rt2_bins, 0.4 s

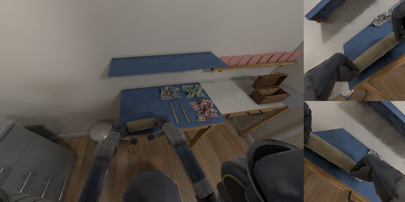R 415 -95 837, 21 9 -97, 97 8 22, 0, tips 16 44 125, 21 55 127, 3 51 126, -12 47 122, -28 50 109. L 405 106 841, 21 -9 -97, -97 7 -22, 0, tips 16 -42 125, 22 -55 127, 4 -48 126, -13 -47 121, -28 -49 109. Base. Head -9 49. Camera 109 -12 1442, 65 -10 -75, -15 -99 0

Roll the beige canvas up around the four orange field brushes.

0 129 128 117 129 124 126 255 128 128 128 128 128 128 128 128 128 128 128 128 128 128 128 129 128 116 129 122 128 255 128 128 128 128 128 128 128 128 128 128 128 128 128 128 128 128 128 128 128 128
